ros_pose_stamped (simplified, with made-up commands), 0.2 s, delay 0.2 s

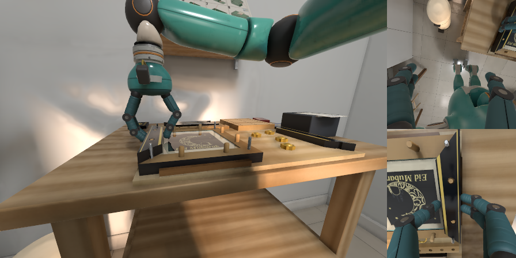R 483 -58 848, -1 0 -100, 17 99 0, 36, tips 0 -28 144, 12 25 146, -12 25 146. L 359 192 1070, 0 0 -100, 0 -100 0, 126, tips 0 75 145, 12 -74 147, -12 -74 147. Base. Camera 178 -35 925, 91 -36 -22, -37 -93 0
right_pose: {position: {x: 0.4828, y: -0.0577, z: 0.8480}, orientation: {x: -0.085, y: -0.996, z: 0.001, w: 0.003}}
right_gripper: {position: 0.0361}
right_thumb: {thumb_x: 0.0000, thumb_y: -0.0285, thumb_z: 0.1445}
right_index: {index_x: 0.0115, index_y: 0.0247, index_z: 0.1460}
right_middle: {middle_x: -0.0115, middle_y: 0.0248, middle_z: 0.1456}
left_pose: {position: {x: 0.3591, y: 0.1920, z: 1.0698}, orientation: {x: 1.000, y: 0.000, z: 0.000, w: 0.000}}
left_gripper: {position: 0.1261}
left_thumb: {thumb_x: 0.0000, thumb_y: 0.0751, thumb_z: 0.1454}
left_index: {index_x: 0.0115, index_y: -0.0740, index_z: 0.1466}
left_middle: {middle_x: -0.0115, middle_y: -0.0740, middle_z: 0.1466}
base: {forward: 0.0000, left: 0.0000, turn_left: 0.000}

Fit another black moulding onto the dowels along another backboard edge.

right_pose: {position: {x: 0.4993, y: -0.0742, z: 0.8763}, orientation: {x: 0.008, y: -1.000, z: 0.001, w: 0.003}}
right_gripper: {position: 0.0411}
right_thumb: {thumb_x: 0.0000, thumb_y: -0.0296, thumb_z: 0.1450}
right_index: {index_x: 0.0115, index_y: 0.0287, index_z: 0.1465}
right_middle: {middle_x: -0.0115, middle_y: 0.0283, middle_z: 0.1461}
left_pose: {position: {x: 0.3594, y: 0.1919, z: 1.0697}, orientation: {x: 1.000, y: 0.000, z: 0.000, w: 0.000}}
base: {forward: -0.0001, left: 0.0000, turn_left: 0.000}
